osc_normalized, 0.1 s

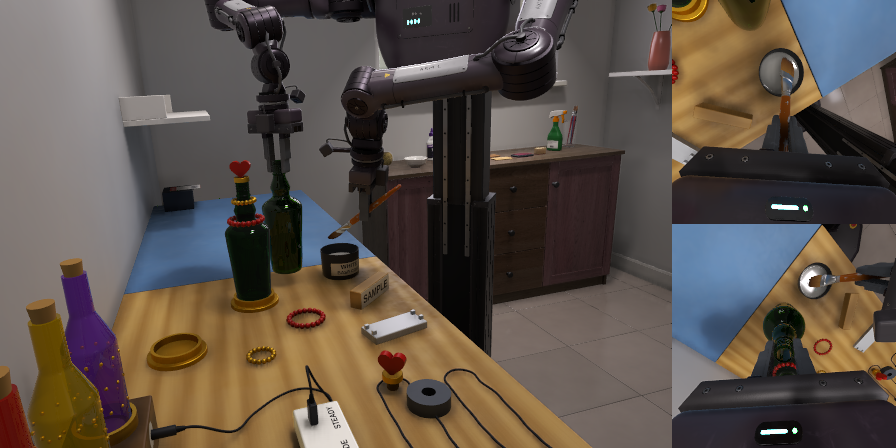R 331 -288 267, 0 0 -100, 0 100 0, 26. L 246 -125 152, -18 -14 -97, -97 -15 20, 10. Base. Camera 1203 327 429, -84 -47 -27, -47 88 -6

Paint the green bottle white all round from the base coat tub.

[-0.005, -0.006, -0.001, 0.004, 0.002, -0.028, 1.00, 0.000, 0.000, -0.050, 0.000, 0.000, 0.000, 1.00, 0.000, 0.000, 0.000]
